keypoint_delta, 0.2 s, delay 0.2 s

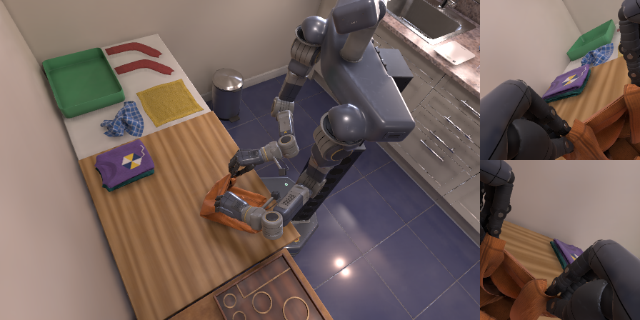R 78 995 579, -44 88 -17, -89 -46 -6, 0, tips 15 39 125, 22 52 126, 4 51 125, -12 47 122, -27 49 110. L 39 994 458, -33 88 34, 78 46 -43, 0, tips 15 -38 126, 22 -51 126, 4 -49 125, -12 -47 122, -28 -49 109. Base. Camera 1945, 8 84 54, 100 -10 0

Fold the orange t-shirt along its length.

R537524490487494500488492501t501517494i499489496m501496498r500501500l500500500 L536524489493497502487490505t502480493i498512495m500504498r500500500l500499500 B500500500
